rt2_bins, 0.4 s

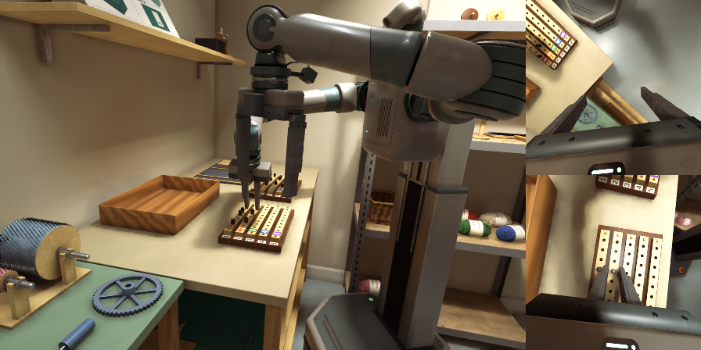R 561 29 851, -13 -32 -94, -93 38 0, 25. L 603 460 1065, 0 -1 -100, -50 87 0, 128. Base. Camera 708 1022 1229, -17 -95 -26, -99 16 5

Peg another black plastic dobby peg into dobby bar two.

0 128 74 146 128 128 136 205 128 128 128 128 128 128 0 128 128 128
